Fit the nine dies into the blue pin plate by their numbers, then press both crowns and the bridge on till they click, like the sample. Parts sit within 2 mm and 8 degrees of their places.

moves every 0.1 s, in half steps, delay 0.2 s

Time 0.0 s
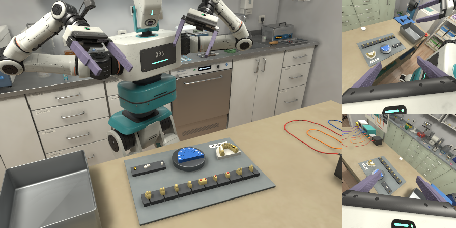C528 R460555432563558449451479416128e355556478 L520561508462568437407469521128e593567577

hold
B500500506
B500500521
B500500538
R503500500 B500500551
R503500500 L501500502 B500500555
B500500550
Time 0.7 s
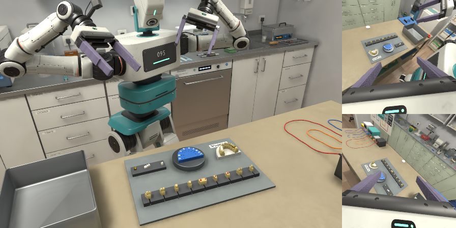C528 R470555432567558454458479412128e359556471 L523561512468568434406469514128e591567585

B500500538
B500500519
hold
R497500500 L499500498
hold
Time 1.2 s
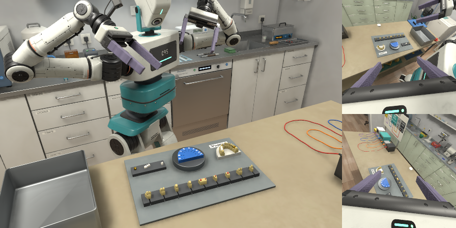C528 R487555434573558464471479407128e374556455 L528561521477568430405469501128e584567606

hold
hold
hold
R500502497
R503504495498496501500
R506506489497494503500
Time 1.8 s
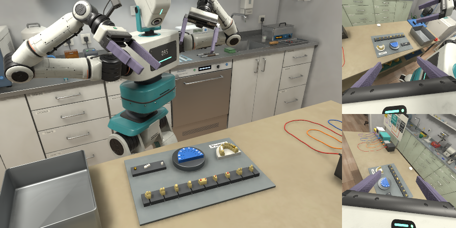C528 R486555434573558464470479407128e373556456 L528561521477568430405469501128e584567605

R510510484497492503500e510514478
R513516481495490504500e514522470
R517520477494486505500e518520469
R522526473494484508500e519518467
R527532474491480511500e524522461
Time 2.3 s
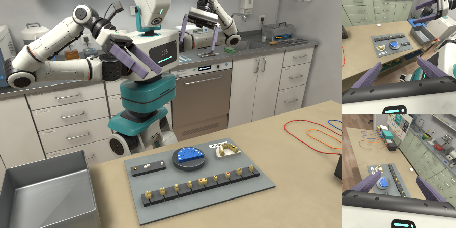C528 R488558430574559468479475406128e375559451 L528561521477568430405469501128e584566605

R533540474489478512500e531522457
R539546474486476515500e534522454
R543554476483472517500e542524451
R548560479482470519500e547520451
R552566484479468521500e552512453
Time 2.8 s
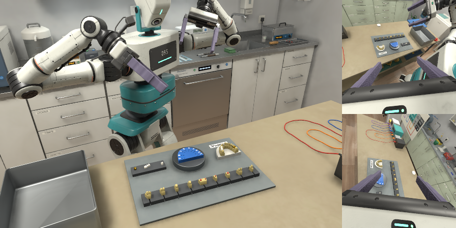C528 R498569423573565477503464407128e383565440 L528561521477568430405469501128e584567605

R553572488476464524500e559506455
R555576490473462526500e563506456
R552578492468460528500e567500461 Le498500501
R547578493467458529500
R542576493467458532500
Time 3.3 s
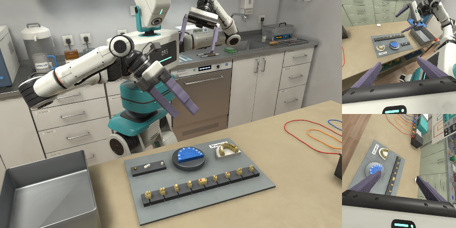C528 R512589419563576485543450425128e399568427 L528561521477568430405469501128e584566605

R536576493465458533500
R529570488462458533500
R520564483461460534500
R513556478461462534500
R509548474462464533500
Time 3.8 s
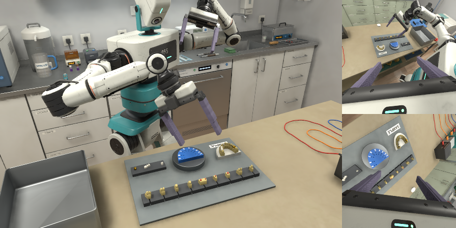C528 R523610416544588480582452470128e420571419 L528561521477568430405469501128e584566605

R502540469467466532500
R500530466468470530500e527388503
R497522466470474529500e526346512 Le500502500
R488526455468474530500e529376515
R478522445468476533500e527410516
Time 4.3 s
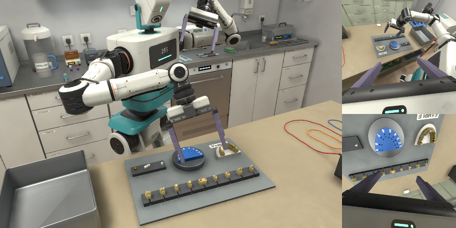C528 R526619410529589464596473510128e433568416 L528560521477568430405469501128e584566606

R481502448471480528500e520440511
R489502472483488517500e514480504
R494504487492494509500e510492502
R498502494495498504500
hold
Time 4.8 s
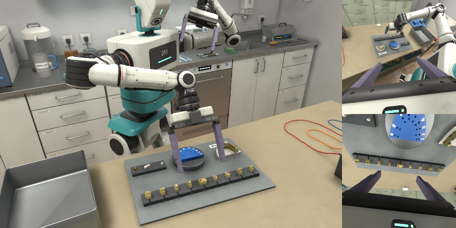C528 R523624401517584449595499530128e439551419 L528561521477568430405469501128e584567605

hold
hold
R497496500506506495460
R493492498512514490460
R489492496515520484460
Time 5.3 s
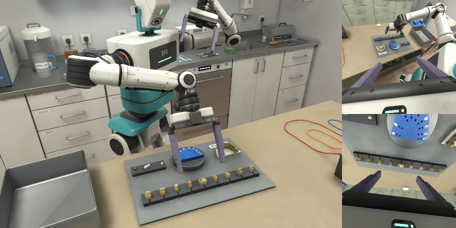C528 R522624401517584448595499530128e440550419 L528561521477568430405469501128e584567605

R489494496517524483500
R489496496518526484460
R489498496520526483460
R487500498521526484460
R486500496519526486460
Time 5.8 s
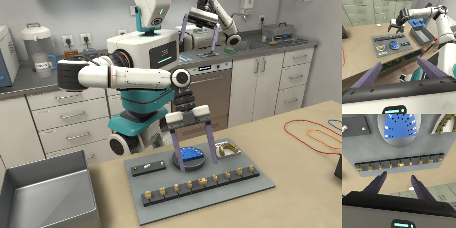C528 R520622400520589458598482507088e433552419 L528561521477568430405469501128e584567605

R489500496519526486460
R487500498519526486500
R486500496519526489500
R486500496519528489500
R489500496521528490500
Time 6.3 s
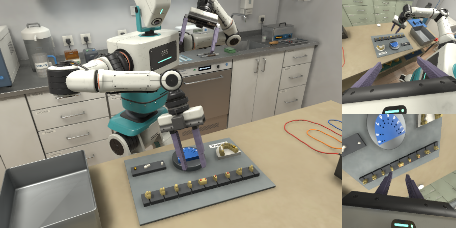C528 R516622399523593470593470478048e426556419 L528561521477568430405469501128e584567605

R489502496521526490500
R487502498521526490500
R487502498521528490500
R489502496522528492500
R489504496522528492500e487502503
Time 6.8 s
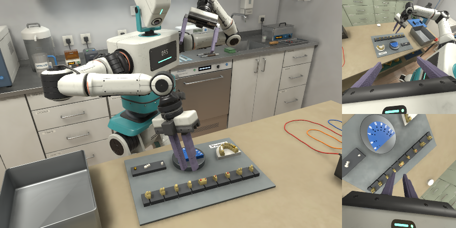C528 R512622398526595482580468448028e421559419 L528561521477568430405469501128e584567605

R486504496522528494500
R486502496522528494500
R487506498522528494500
R489506496522528494500
R489506496521526497500
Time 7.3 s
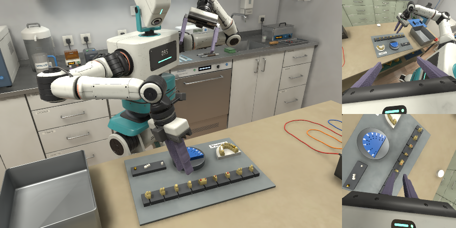C528 R509623397530595495560477423028e417560420 L528561521477568430405469501128e584567605

R487508498521526497500
R487512498520526499500
R489512496518522500500
R492514497516516500500
R496518498510512499500
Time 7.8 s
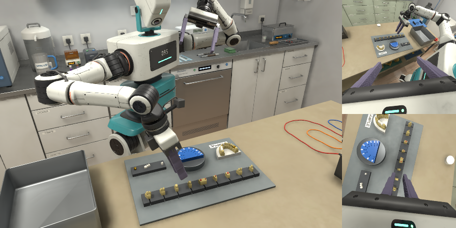C528 R506625396532594507537494407028e415563421 L528561521477568430405469501128e584567605

R497520500504508499500
R500518500
R500512500
hold
hold
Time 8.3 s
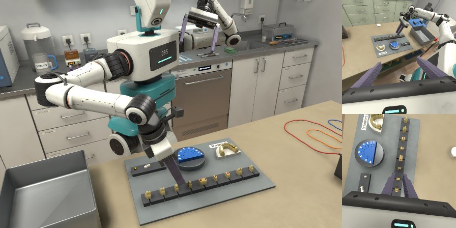C528 R505630396534594510530500404028e414564421 L528561521477568430405469501128e584567605

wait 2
R501516502
R501532502501498502494
R500534500
R500526500500500500500
R500514500499500498504
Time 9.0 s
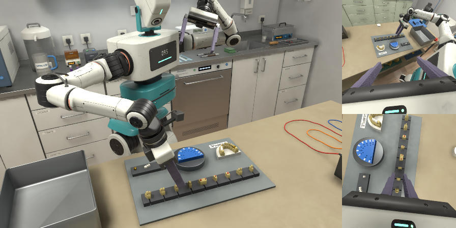C528 R505634396533594511530500405028e415565420 L528561521477568430405469501128e584567605

R498508501500500500500
hold
hold
R502498499500500500492
hold
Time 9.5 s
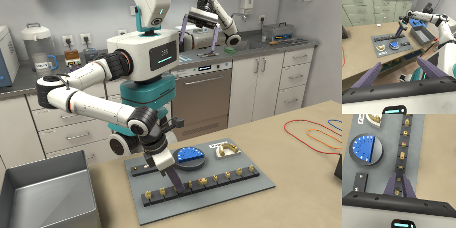C528 R505638396533594511531500405022e415566420 L528561521477568430405469501128e584567605

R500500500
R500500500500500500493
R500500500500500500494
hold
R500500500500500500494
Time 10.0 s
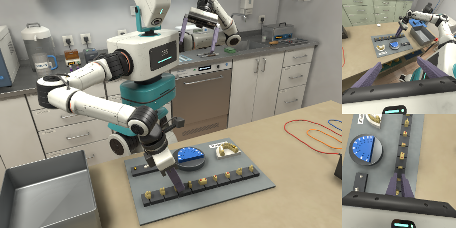C528 R505638396533594511531500405014e415565420 L528561521477568430405469501128e584567605

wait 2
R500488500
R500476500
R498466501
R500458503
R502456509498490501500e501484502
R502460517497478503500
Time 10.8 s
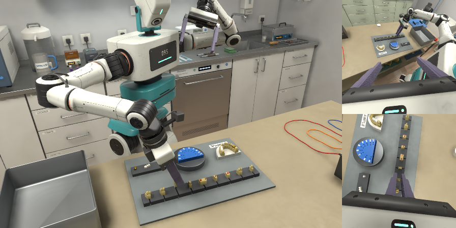C528 R505632396533594511530500405015e414565421 L528561521477568430405469501128e584567605

R503468524497470505500
R504478529497466505500
R505484530497466505500
R503488531498466504500
R502492530498464504500
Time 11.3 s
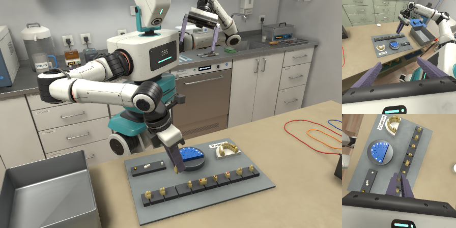C528 R506623402527595515553499415014e417561420 L528561521477568430405469501128e584567605

R502494530498464504500
R503494531500466503500
R503494531501466502500
R502496530501464502500e517488498
R504498529501464502500
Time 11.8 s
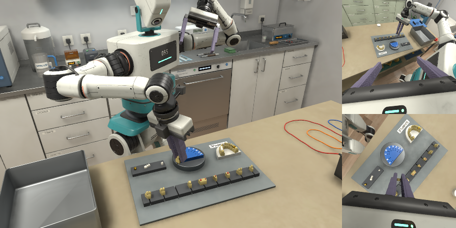C528 R506621411517596521578500437014e422559419 L528561521477568430405469501128e584567605

R504498529501466502500
R502500530503466500500
R502500530503466500500
R502502530503464500500
R503502531506464500500
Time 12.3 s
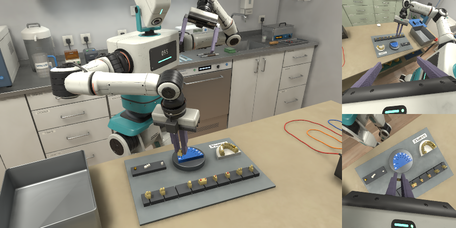C528 R507620419508596527595501467014e428557418 L528561521477568430405469501128e584567605

R503504531507466499500
R502506527506468498500
R504506526506470498500
R503510521504476499500e518496500
R502516517504482499500
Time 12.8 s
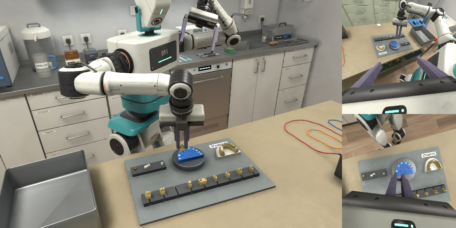C528 R508621427499594533600501500014e434557418 L528561521477568430405469501128e584567605

R501520510502490499500
R500524503500496500500
R500520500
R499514498
hold
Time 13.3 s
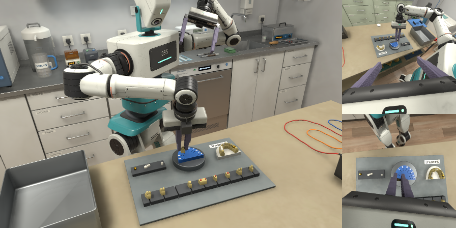C528 R508626430496594535599500512014e437558417 L528561521477568430405469501128e584567605

hold
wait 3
R502502499
R503504500
R503508500
R500510500
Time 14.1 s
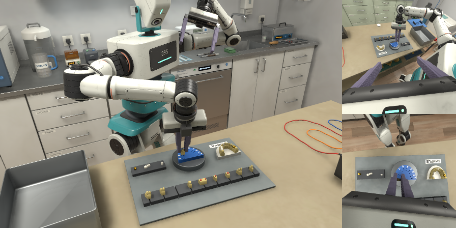C528 R508628430496594535599500512014e437558417 L528561521477568430405469501128e584567605

R500512500
R500512500
R500512500
R500512500
R500512500
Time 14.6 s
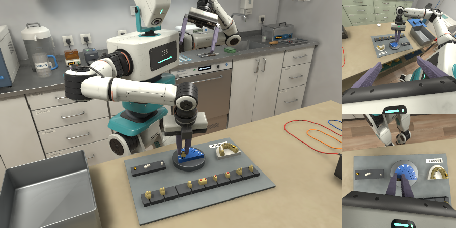C528 R508630430495594535599500512014e437559417 L528561521477568430405469501128e584567605

R500508500
R500504500
hold
hold
R500502500500500500515
R500500500500500500505
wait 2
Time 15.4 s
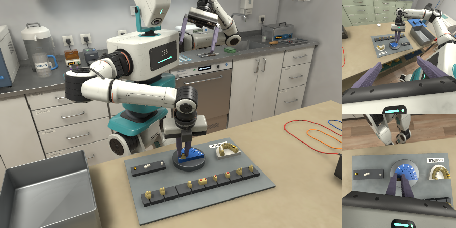C528 R508632430496594534599500512014e437560417 L528561521477568430405469501128e584567605

hold
hold
hold
R500488500
R500476500
R500466500
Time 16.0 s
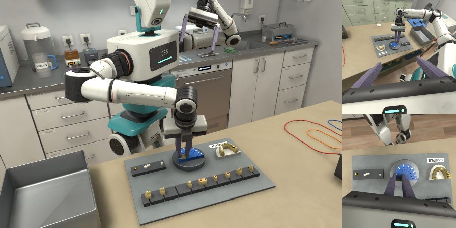C528 R508632430496594535599500512019e437560417 L528561521477568430405469501128e584567605

R502462499500502500509
R505470493498510501500
R508480485496520501500e497486503
R511488480496528501500
R514492477494534502500
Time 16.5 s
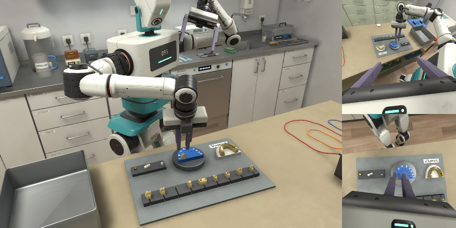C528 R509624430497594534600500509019e437558417 L528561521477568430405469501128e584567605

R515496474494536502500
R515498474494536500500
R515498474494536500500
R515498474497536500500
R515500474497536500500
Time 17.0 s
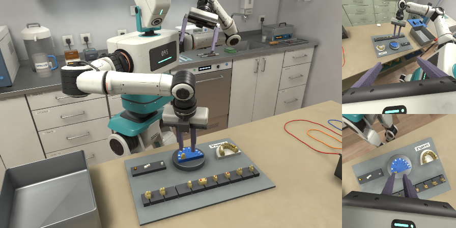C528 R513622423505596529597501477028e435556418 L528561521477568430405469501128e584567605

R513502475497536500500
R513502475499536498500
R515502474499536498500e496494501
R515502474500536497500
R516502476499536496500
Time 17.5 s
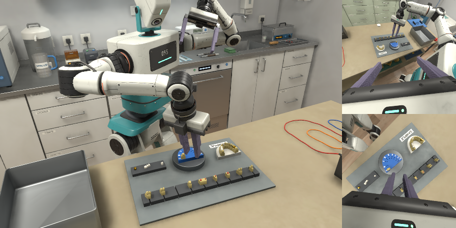C528 R516622416515596523583500445028e433556418 L528561521477568430405469501128e584567605

R515504474500536497500
R515506474502534496500
R515508474502534496500
R513508475503536495500
R513510478503534495500
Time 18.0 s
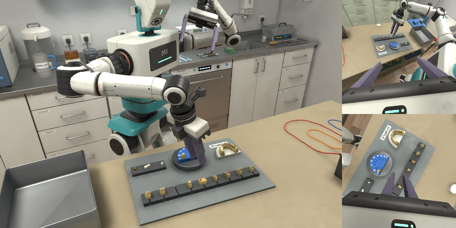C528 R521623409524596517560499420028e432556418 L528561521477568430405469501128e584567605

R511514480503530495500
R510518484502522496500
R506520489502516499500
R503520495502508499500
R500520497
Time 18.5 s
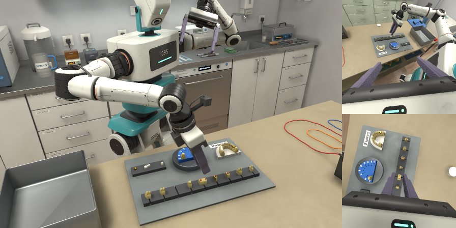C528 R524627403532594511534500406028e430558418 L528561521477568430405469501128e584567605

hold
R500502500
hold
hold
hold
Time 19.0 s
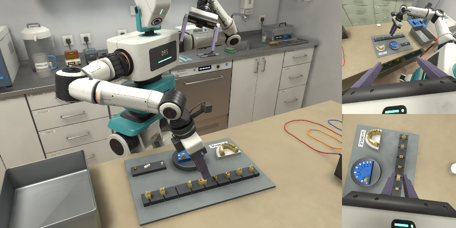C528 R524630402533594511530500405028e431560418 L528561521477568430405469501128e584567605

R501518502e503498500
R501534502500500500493e504504499
R501532502e504504499
R500526500e502508499
R500514500e502506499
R499508498
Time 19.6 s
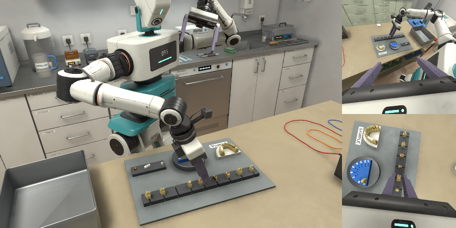C528 R524636402533594511530500405021e431560417 L528561521477568430405469501128e584567605

hold
hold
R500500500500500500492
hold
hold
hold
